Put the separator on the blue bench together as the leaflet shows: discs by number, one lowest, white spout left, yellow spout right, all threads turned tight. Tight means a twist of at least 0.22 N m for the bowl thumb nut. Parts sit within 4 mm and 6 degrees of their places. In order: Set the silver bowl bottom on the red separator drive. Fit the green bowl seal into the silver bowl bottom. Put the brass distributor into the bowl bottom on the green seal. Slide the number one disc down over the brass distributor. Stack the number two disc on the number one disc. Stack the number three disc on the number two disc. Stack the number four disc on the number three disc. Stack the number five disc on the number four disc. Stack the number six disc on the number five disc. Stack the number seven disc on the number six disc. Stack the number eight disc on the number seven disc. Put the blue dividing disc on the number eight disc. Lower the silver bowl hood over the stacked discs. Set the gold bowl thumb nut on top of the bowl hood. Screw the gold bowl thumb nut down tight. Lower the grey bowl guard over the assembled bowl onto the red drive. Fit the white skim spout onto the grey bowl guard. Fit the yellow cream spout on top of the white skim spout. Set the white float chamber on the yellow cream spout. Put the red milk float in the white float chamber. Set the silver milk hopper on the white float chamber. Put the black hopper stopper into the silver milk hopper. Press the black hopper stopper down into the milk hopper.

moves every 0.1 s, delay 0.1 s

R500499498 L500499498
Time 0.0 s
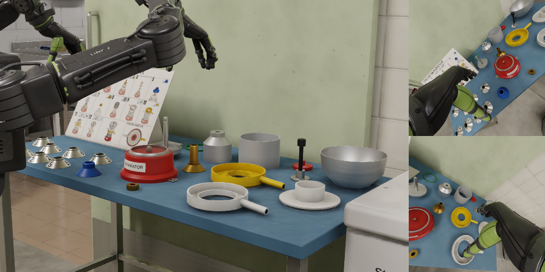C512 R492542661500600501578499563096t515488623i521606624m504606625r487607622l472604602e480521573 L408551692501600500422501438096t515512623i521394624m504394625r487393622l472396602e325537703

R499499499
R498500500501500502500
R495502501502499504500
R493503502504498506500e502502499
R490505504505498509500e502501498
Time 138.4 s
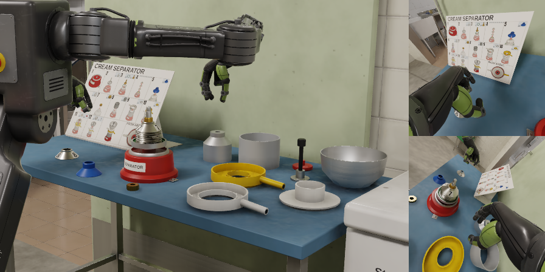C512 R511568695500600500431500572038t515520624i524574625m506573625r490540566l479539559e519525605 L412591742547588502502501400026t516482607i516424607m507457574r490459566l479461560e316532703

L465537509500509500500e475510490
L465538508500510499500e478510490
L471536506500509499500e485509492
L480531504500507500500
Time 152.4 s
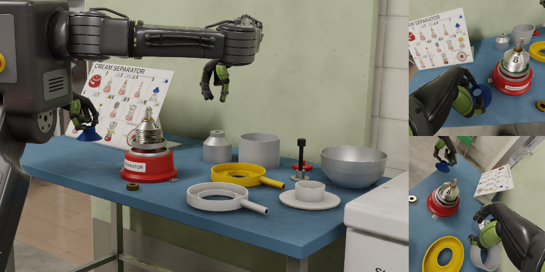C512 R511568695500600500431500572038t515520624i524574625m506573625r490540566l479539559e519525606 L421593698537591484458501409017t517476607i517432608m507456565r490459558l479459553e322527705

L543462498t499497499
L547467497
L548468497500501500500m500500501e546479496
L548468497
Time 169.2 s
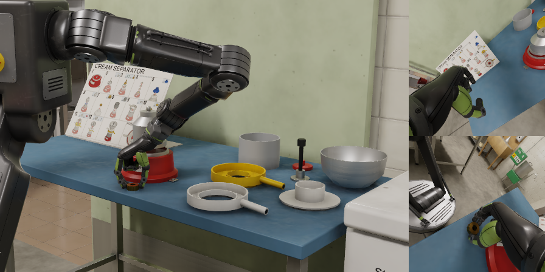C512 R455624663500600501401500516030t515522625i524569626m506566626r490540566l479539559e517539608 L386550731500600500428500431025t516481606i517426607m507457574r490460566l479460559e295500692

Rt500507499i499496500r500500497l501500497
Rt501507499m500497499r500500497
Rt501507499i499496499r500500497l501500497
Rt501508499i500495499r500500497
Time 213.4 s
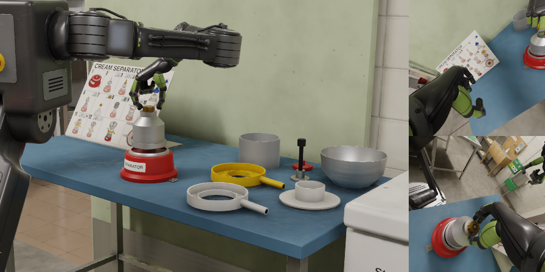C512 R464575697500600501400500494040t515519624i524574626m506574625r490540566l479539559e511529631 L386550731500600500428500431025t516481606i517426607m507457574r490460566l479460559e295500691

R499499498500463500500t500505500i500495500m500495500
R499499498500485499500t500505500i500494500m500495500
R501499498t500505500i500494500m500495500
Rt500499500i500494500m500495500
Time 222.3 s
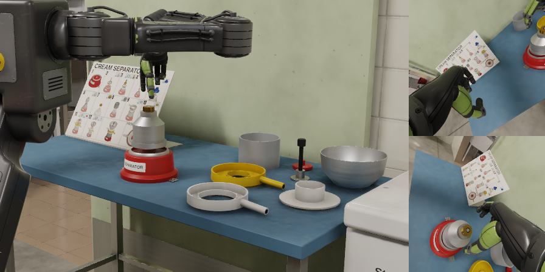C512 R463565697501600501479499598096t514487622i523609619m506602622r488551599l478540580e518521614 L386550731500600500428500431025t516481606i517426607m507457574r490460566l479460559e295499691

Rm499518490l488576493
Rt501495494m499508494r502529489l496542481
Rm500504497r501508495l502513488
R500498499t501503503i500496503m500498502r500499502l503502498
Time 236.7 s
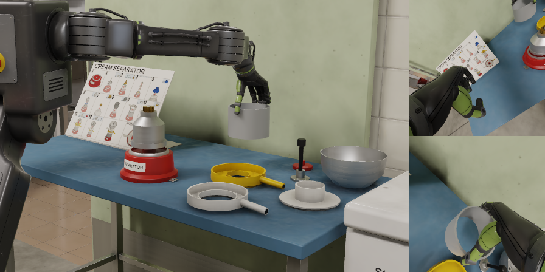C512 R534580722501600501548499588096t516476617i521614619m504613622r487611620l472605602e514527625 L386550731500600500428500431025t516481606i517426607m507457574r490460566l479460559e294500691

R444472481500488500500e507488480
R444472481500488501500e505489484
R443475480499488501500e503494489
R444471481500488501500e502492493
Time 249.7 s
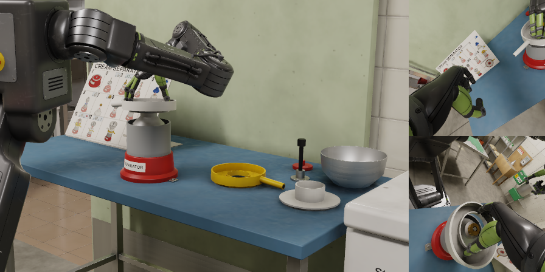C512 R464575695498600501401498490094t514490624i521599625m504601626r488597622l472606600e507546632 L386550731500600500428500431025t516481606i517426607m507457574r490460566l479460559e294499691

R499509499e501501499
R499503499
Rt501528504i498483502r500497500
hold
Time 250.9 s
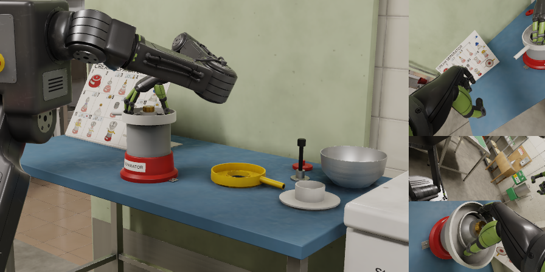C512 R463583695498599510400499491094t515490624i520599625m504601626r488596622l472606600e509549626 L386550731500600500428500431025t516481606i517426607m507457574r490460566l479460559e295500691

hold
R500499499
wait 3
Rt500514503i500491501m500495500
R499498499t499500500i500499500m500499500r500499500
R499497499t500498499i500502500m500502500r500502500l500502499
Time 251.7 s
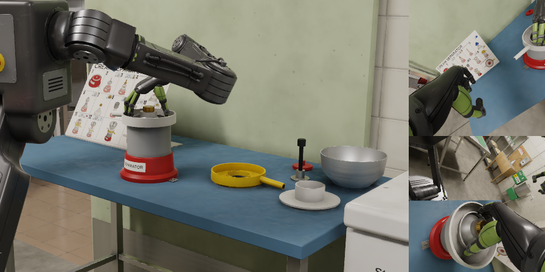C512 R463583695498599510400499490095t515490624i521599625m504601626r488596622l472606600e509549626 L386550731500600500428500431025t516481606i517426607m507457574r490460566l479460559e295500691

R500496499t500497499i500504500m500505500r500505500l500505497
R500493499t500496498i500509498m500507499r500512499
R500490499t500497499i500507498l500501500
R499481499t500501500i500503499m500502499l500496503
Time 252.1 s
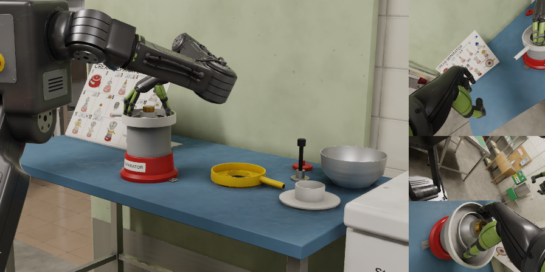C512 R463582695498599510400499490096t515486622i521605624m504606625r488602622l472610598e509549626 L386550731500600500428500431025t516481606i517426607m507457574r490460566l479460559e295500691

R499474499t500501501
R499476499l500497502
R500484500
R500492499
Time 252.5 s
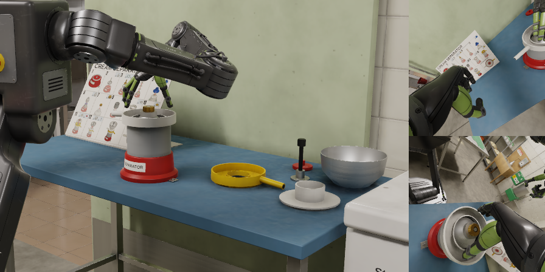C512 R463573695498599511400499491096t515486622i521608623m504607624r488608621l472606601e509546628 L386550731500600500428500431025t516481606i517426607m507457574r490460566l479460559e295500691

hold
hold
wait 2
Rt500501500i501499500m501500500r500491502l499500500
Ri502499501r500467498l501480506
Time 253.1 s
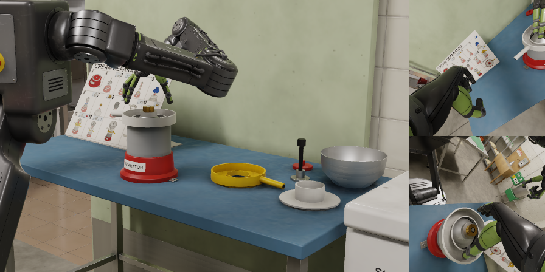C512 R463571695498599510400499490096t515486622i521608623m504607624r488608621l472605602e509545628 L386550731500600500428500431025t516481606i517426607m507457574r490460566l479460559e295500691

Rt500501501i502499501m502499501r501440475l505449498
Ri502499501m502499501r502445451l507438470
Rr503470455l504460453
Rr501493475l502488463
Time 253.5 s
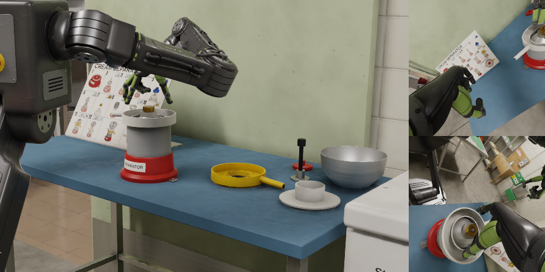C512 R463571695498599510400499490096t515487623i523606624m506607625r490542584l478542587e509545628 L386550731500600500428500431025t516481606i517426607m507457574r490460566l479460559e295500691

hold
Rr500500495l501501496
R499495500500501500500t500510501i500489501m500489500r500501495
R499489500500502500500l500500499
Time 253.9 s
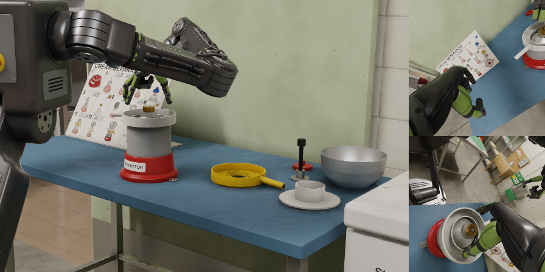C512 R463571695498599510400499491096t515488623i524605624m506606625r490540569l479539561e509545628 L386550731500600500428500431025t516481606i517426607m507457574r490460566l479460559e295500691

R504483498500504500500t500508501i500494500m500496500
R514480496499508500500t500504501m500499500
R528487494499510500500t500501500i500499500m500498500
R543502492499511500500i500499500
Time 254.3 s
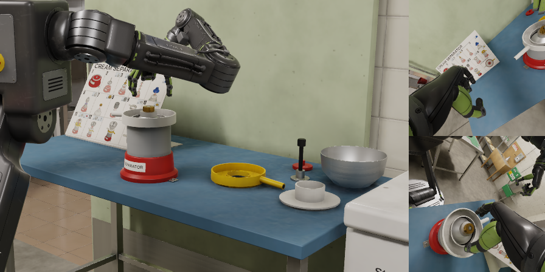C512 R467564694498600510400498500083t515499625i524596625m506598625r490540566l478539560e510543627 L386550731500600500428500431025t516481606i517426607m507457574r490460566l479460559e295500691

R553513490498512500500e511495472
R556515490498513500500e510493473
R556515490499513499500
R555515490499512499500
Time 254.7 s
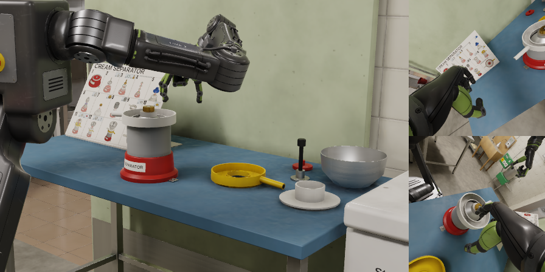C512 R491570691500600507402498518082t515498624i524595625m506595625r490540566l478539560e515540616 L386550731500600500428500431025t516481606i517426607m507457574r490460566l479460559e294500691

R555515490498512500500
R555516489498513500500
R551522490499513500500
R545531492499514500500
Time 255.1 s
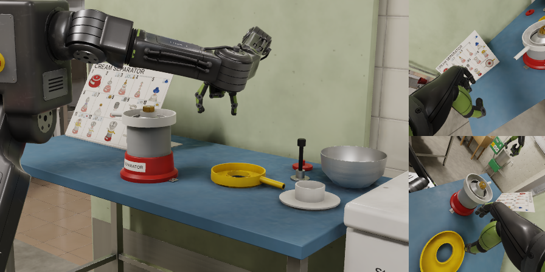C512 R518579686500600505408498539082t515498624i524595625m506595625r490540566l478539560e517540608 L386550731500600500428500431025t516481606i517426607m507457574r490460566l479460559e295500691

R532542494498515500500
R517551496498514499500
R505554498499512499500e496515496
R500550499499511500500e495514498
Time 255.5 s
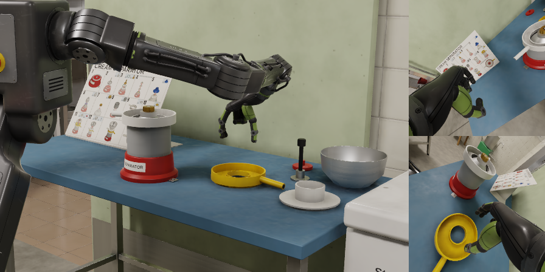C512 R528601684500600502418499557082t515498624i524595625m506595625r490540566l478539560e515545607 L386550731500600500428500431025t516481606i517426607m507457574r490460566l479460559e295500691

R499537499499508500500
R498523499
R498511500
R498505500
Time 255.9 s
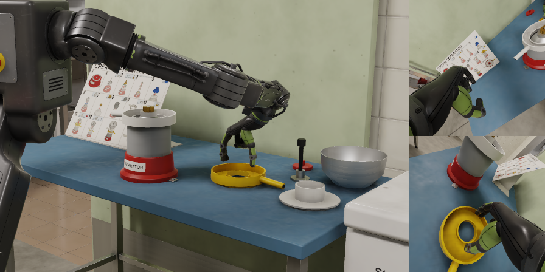C512 R528613684500600501422499563082t515498624i524595625m506595625r490540566l478539560e514549607 L386550731500600500428500431025t516481606i517426607m507457574r490460566l479460559e295500691

hold
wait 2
R499498499500501500500
R499499499
R499502499
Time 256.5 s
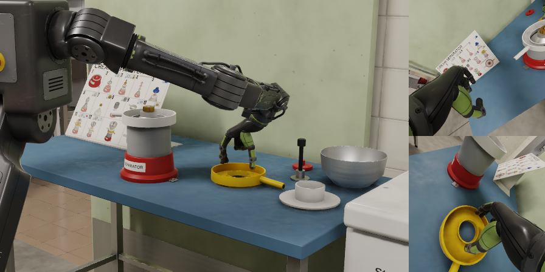C512 R528614684500600501423499563082t515498624i524595625m506595625r490540566l478539560e514550607 L386550731500600500428500431025t516481606i517426607m507457574r490460566l479460559e295500691

R499507500
R499512500
R499515500
R499512499
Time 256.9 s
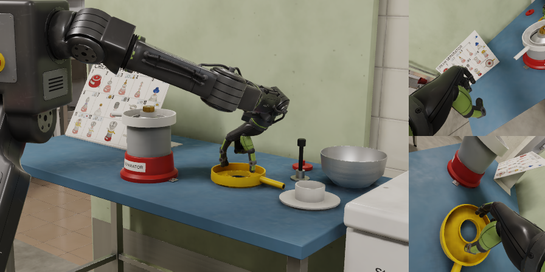C512 R528617684500600501423499564082t515498624i524595625m506595625r490540566l478539560e513551609 L386550731500600500428500431025t516481606i517426607m507457574r490460566l479460559e295500691

R499508499
hold
hold
R499499499500500499500t500507500i500494500m500495500
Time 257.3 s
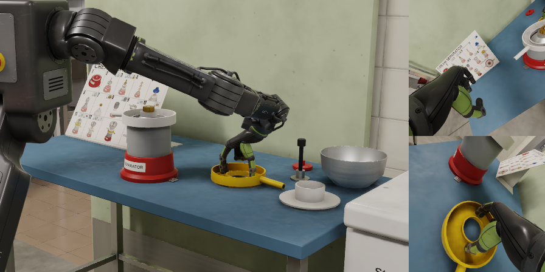C512 R528621685500600501423499564082t515498624i524595625m506595625r490540566l478539560e512553610 L386550731500600500428500431025t516481606i517426607m507457574r490460566l479460559e295500691

hold
Rt500506500i500495500m500495500
Rt500501500i500495500m500495500
Ri500494500m500495500
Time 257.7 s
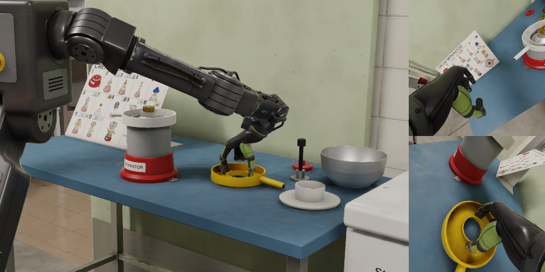C512 R528621684500600501423499564071t515504624i524589625m506591625r490540566l478539560e512553610 L386550731500600500428500431025t516481606i517426607m507457574r490460566l479460559e295500691

Ri500495500m500495500
Ri500499500m500495500
Rm500495500
Rm500495500
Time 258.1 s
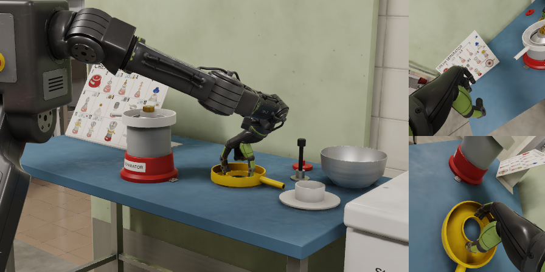C512 R528621685500600501423499564067t515503624i524585625m506586625r490540566l478539560e512553610 L386550731500600500428500431025t516481606i517426607m507457574r490460566l479460559e295500691

Rm500499500
Rt500511500i500495500m500497499r500500499l501500499
Rt501521500i499491500m500493499r500500497l501500497
Rt501527498i499488499m500489498
Rt501525498r500500497l501500497
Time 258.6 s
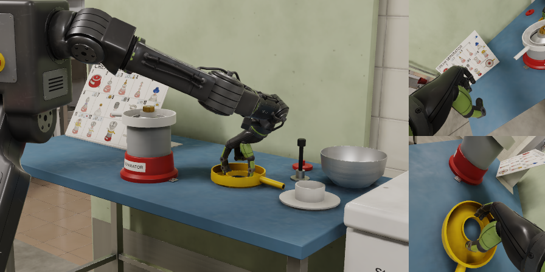C512 R528621684500600501423499564063t515506624i524584625m506584625r490540564l479539558e512553610 L386550731500600500428500431025t516481606i517426607m507457574r490460566l479460559e295500691

Rt501525498i499486499m500487498r500500497
Rl501500498
Rr500500497l500500498
R499497499
R499491499i499487499m500488498r500501497l500500498
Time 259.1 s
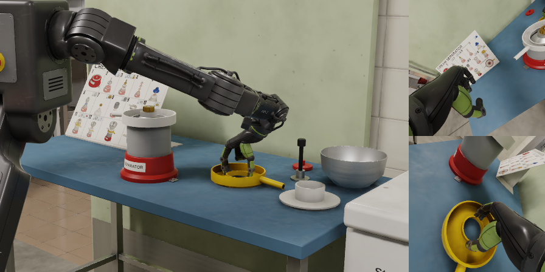C512 R528621684500600501423500564063t515506624i524584625m506583625r490540560l479539555e512553610 L386550731500600500428500431025t516481606i517426607m507457574r490460566l479460559e295500691

R499482500
R499467500
R499453500r500501498l500501499
R499442500
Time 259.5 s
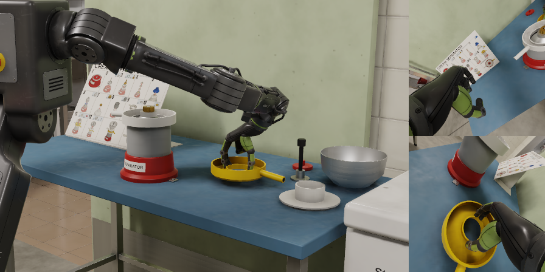C512 R528614685501600501423500564063t515506624i524584625m506583625r490541558l479539553e514550607 L386550731500600500428500431025t516481606i517426607m507457574r490460566l479460559e295500691

R498436500
R496436500500501500500r499502499l500501499e508476494
R491438501e506479497
R476445504e504483498
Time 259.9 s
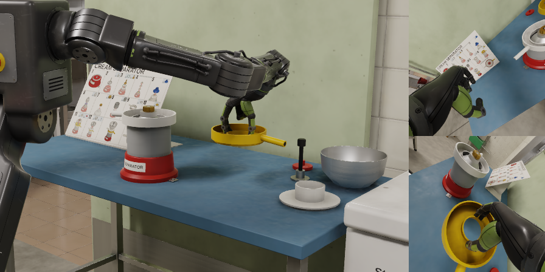C512 R527588685501600501423500564063t515506624i524584625m506583625r490542556l478541552e517540603 L386550731500600500428500431025t516481606i517426607m507457574r490460566l479460559e295500691

R462454508
R449468510
R442479511500501501500
R438485511
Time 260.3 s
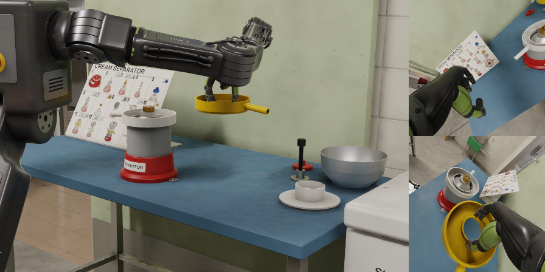C512 R513569688501600501423500564063t515506624i524584625m506583625r490543556l478541551e519535602 L386550731500600500428500431025t516481606i517426607m507457574r490460566l479460559e295500691

R438486511
R439487511
R439487511500501500500
R441488511
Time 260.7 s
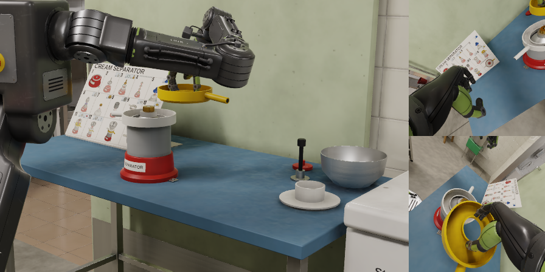C512 R486563693500600501424500565063t515506624i524584625m506583625r490543556l478541551e517537608 L386550731500600500428500431025t516481606i517426607m507457574r490460566l479460559e295500691

R446493510e493503527
R464510506
R483526502t502525498l500501500
R495527499
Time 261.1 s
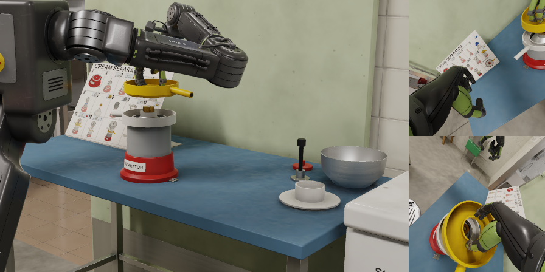C512 R464562697501600501424500565063t515506624i524584625m506583625r490543556l478541551e515539619 L386550731500600500428500431025t516481606i517426607m507457574r490460566l479460559e295500691

R500518498
R500509499
R500503499
R499500499
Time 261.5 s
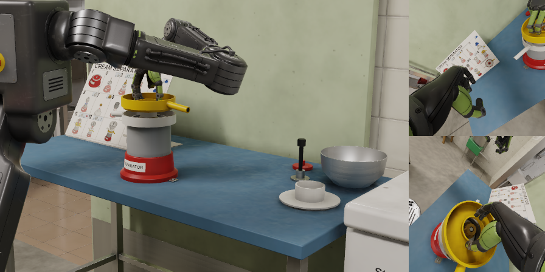C512 R463571697500600501424500565063t515506624i524584625m506583625r489543556l478542551e514543617 L386550731500600500428500431025t516481606i517426607m507457574r490460566l479460559e295500691

hold
hold
hold
R500502499
R501505499
